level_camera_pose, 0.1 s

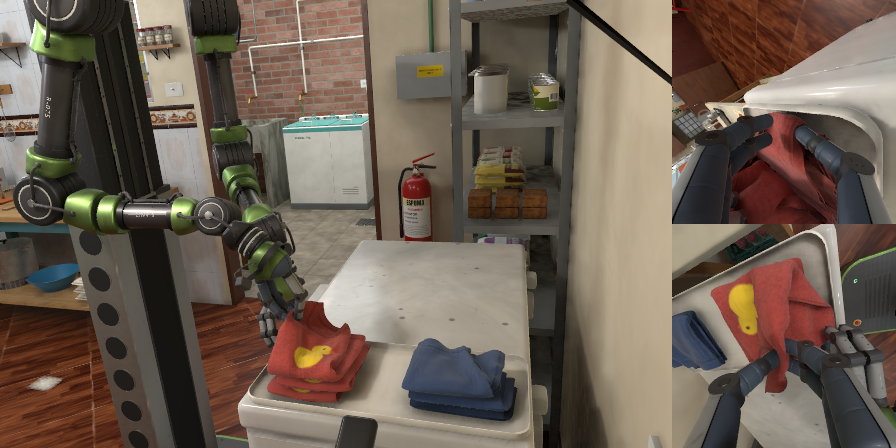R -124 469 918, 29 96 0, -83 25 50, 0, tips 0 -10 146, 12 5 148, -12 6 147. L -161 556 970, -10 70 -71, 65 59 49, 24, tips 0 22 146, 12 -20 146, -12 -20 147. Base. Camera 598, -3 30 95, 100 9 0
R469617480529596500417525550000t500500500i500500500m500500500 L460639492490570429565559549024t500500500i500500500m500500500 B500500500

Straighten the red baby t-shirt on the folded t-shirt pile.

Rt500513495i500490495m500491496 L459639492490569429565559548024t500500499
